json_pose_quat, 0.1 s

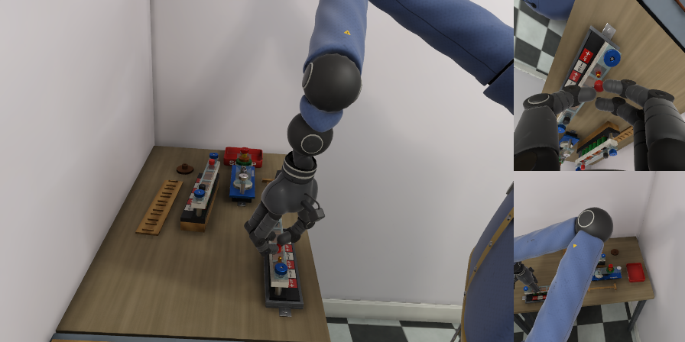R 530 83 102, 17 -6 -98, 52 86 4, 3, tips 0 -16 160, 15 14 162, -15 4 156. Base. Camera 265 726 611, 40 -80 -45, -87 -48 8
{"arm": {"position": [0.530, 0.083, 0.102], "rotation": [0.091, 0.268, 0.959, -0.004], "gripper": 0.003, "thumb": [0.000, -0.016, 0.160], "index": [0.015, 0.014, 0.162], "middle": [-0.015, 0.004, 0.156]}, "base": [0.000, 0.000, 0.000]}

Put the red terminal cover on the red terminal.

{"arm": {"position": [0.526, 0.085, 0.101], "gripper": 0.000, "thumb": [0.000, -0.009, 0.155], "index": [0.015, 0.002, 0.154], "middle": [-0.015, 0.004, 0.157]}}
